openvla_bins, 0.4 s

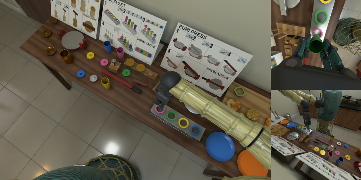R 138 54 915, 0 37 93, -62 72 -29, 40. Base. Camera 1043, -1 -38 -93

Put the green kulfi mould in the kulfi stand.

152 145 122 128 128 128 80 128 128 128
